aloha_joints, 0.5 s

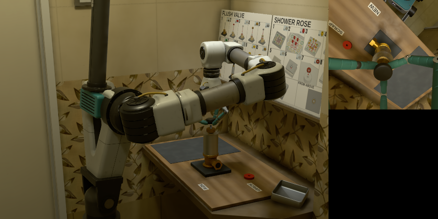R joints 108 18 -89 93 -79 94 162, 482 59 173, 0 0 -100, -5 100 0, 19, tips 0 -18 166, 13 8 167, -13 9 167. Torso joints 268. Camera -503 -1278 727, 49 83 -27, 86 -51 -2
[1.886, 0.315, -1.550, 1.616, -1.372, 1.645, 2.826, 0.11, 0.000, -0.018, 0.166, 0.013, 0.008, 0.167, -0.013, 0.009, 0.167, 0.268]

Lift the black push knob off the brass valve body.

[1.874, 0.418, -1.552, 1.693, -1.383, 1.644, 2.801, 0.03, 0.000, -0.015, 0.165, 0.007, 0.005, 0.164, -0.006, 0.006, 0.164, 0.268]
